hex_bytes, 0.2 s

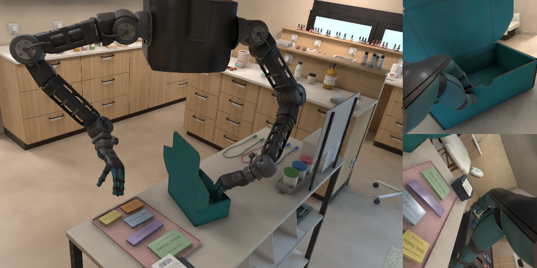R -246 747 1006, -13 88 -45, 77 -20 -60, 96, tips 15 -12 123, 21 106 124, 4 106 125, -13 107 122. L 163 837 1166, -31 91 26, 89 19 42, 0, tips 15 -41 124, 19 -54 125, 4 -52 125, -12 -51 121. Base. Camera 1770, 5 45 89, 99 -11 0

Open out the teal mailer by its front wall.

80080080080080080000080080080080080080080080080080080080089486781A8A17A765AFFF800800800800800800800800800800800800800800800
